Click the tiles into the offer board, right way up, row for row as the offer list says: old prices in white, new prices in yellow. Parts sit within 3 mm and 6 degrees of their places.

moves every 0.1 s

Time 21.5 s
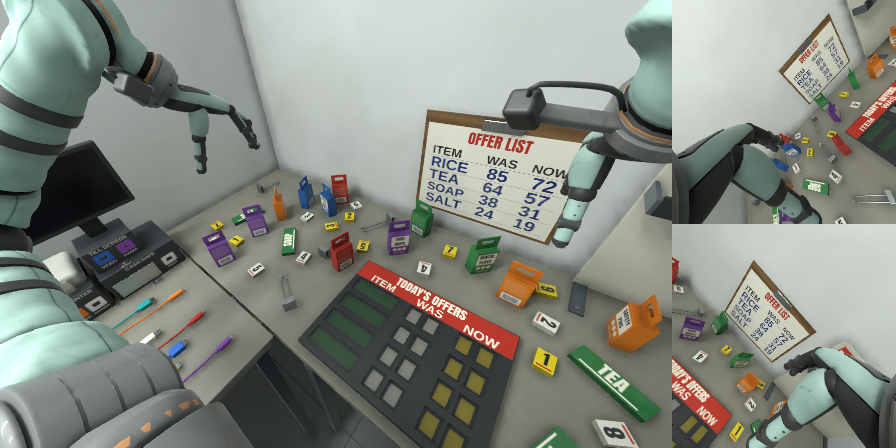C540 R554547306500600500563500578081t513490603i518589604m503590605e585496227 L448541348500600500437500422081t513510603i518411604m503410605e384543301 E539533

hold
hold
hold
hold
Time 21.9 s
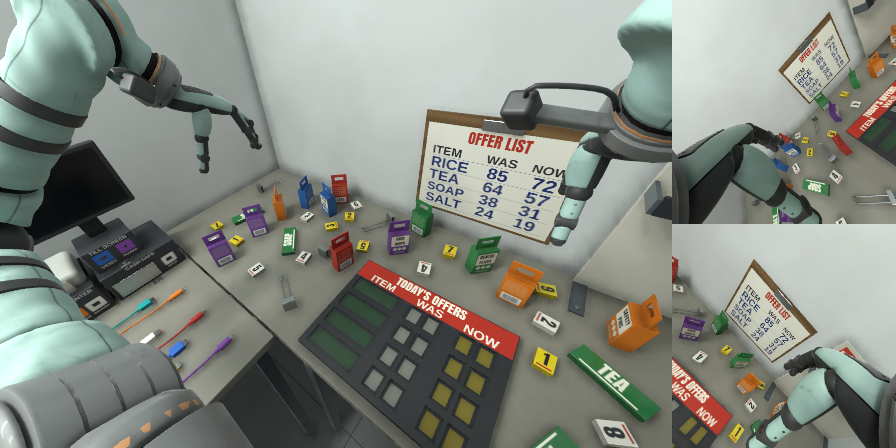C540 R555548307500600500563500578081t513490603i518589604m503590605e585496228 L449541349500600500437500422081t513510603i518411604m503410605e384542301 E539533

hold
hold
hold
E492504
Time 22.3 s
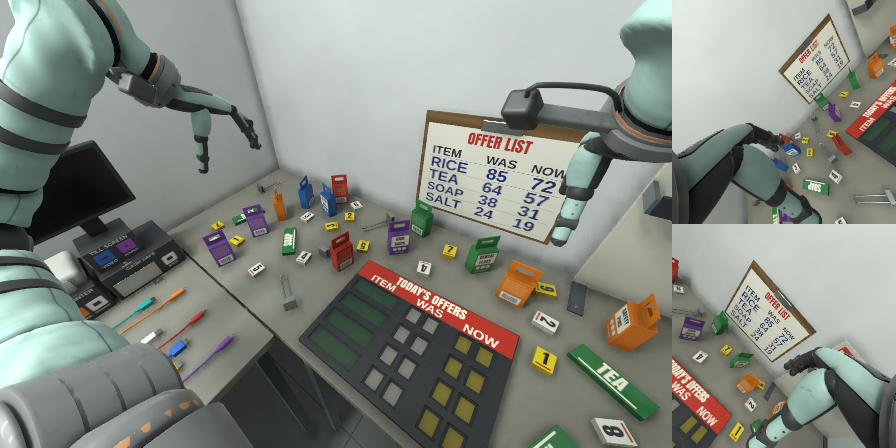C540 R554547307500600500563500578081t513490603i518589604m503590605e585496228 L448541349500600500437500422081t513510603i518411604m503410605e384543302 E539533

E468517
E435535
E405551
E388560
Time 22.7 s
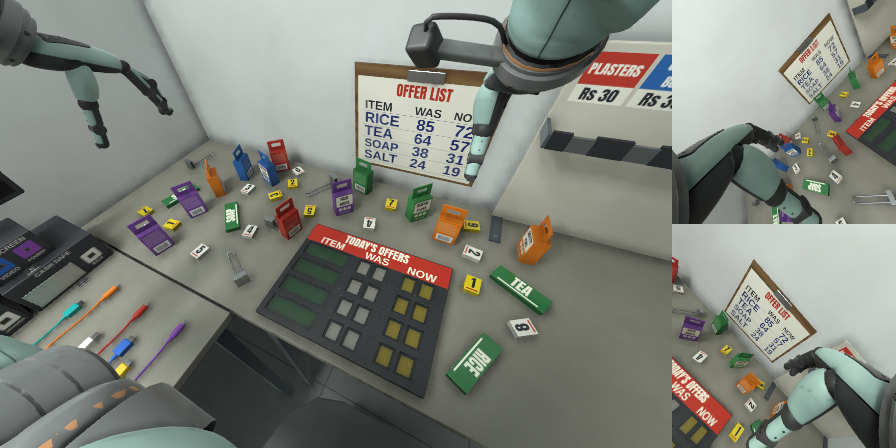C548 R536545319500600500543500590081t513490603i518589604m503590605e583493249 L423539337500600500456500410081t513510603i518411604m503410605e371540276 E526540

E389560
E408550
E441532
hold
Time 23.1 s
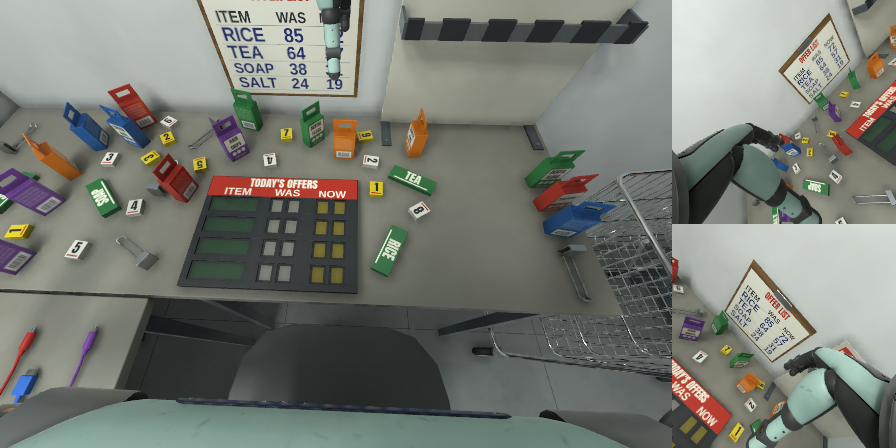C562 R496541330500600500503500600081t513490603i518589604m503590605e568490286 L386535301500600500497500400081t513510603i518411604m503410605e363536224 E502553

hold
hold
hold
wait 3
L502499500
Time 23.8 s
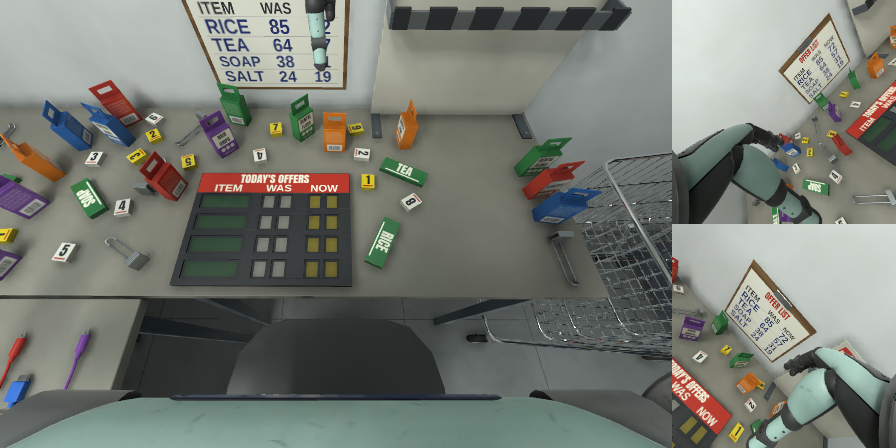C564 R492541331500600500499500600081t513490603i518589604m503590605e566489289 L383534297500600500501500400081t513510603i518411604m503410605e363536219 E500554

L504501501500501500500
L507503504499503499500
L509506507499505499500e499502508
L512508510499507499500e499503513
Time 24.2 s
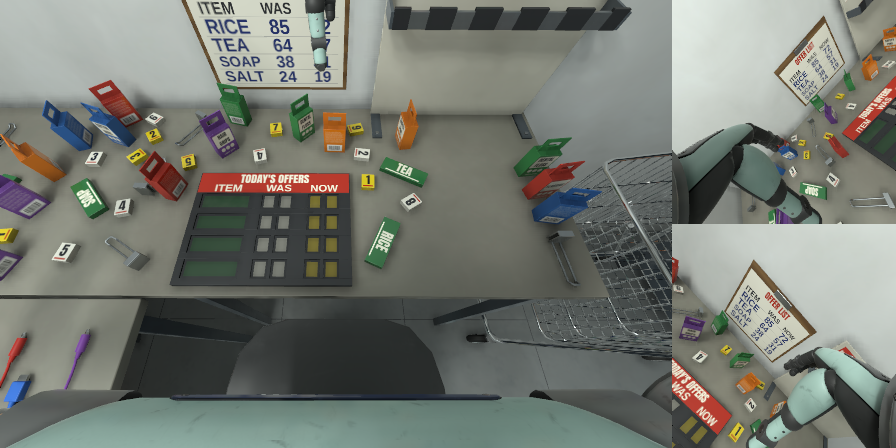C564 R492541331500600500499500600081t513490603i518589604m503590605e566489289 L385537299501600499496499400081t513510603i518411604m503410605e363536221 E500554

L516511512498508499500e499502513
L519513513498509499500e499502513
L521514514498511499500e500500517
L523515515498512499500e500500517
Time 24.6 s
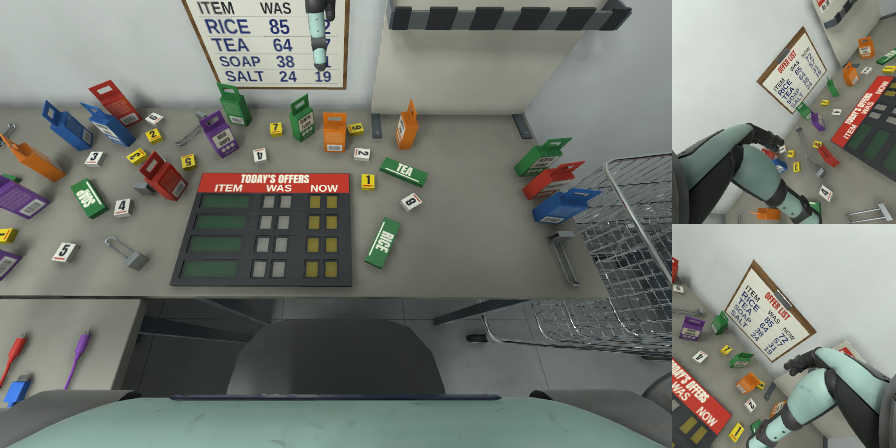C564 R492541331500600500499500600081t513490603i518589604m503590605e566489289 L393543305502600495482495402081t513510603i518411604m503410605e363536228 E500554

L524517515498512499500e501498518
L525518515498512499500e501498518
L525518514498512499500e502496518
L524518513498512500500e502494516
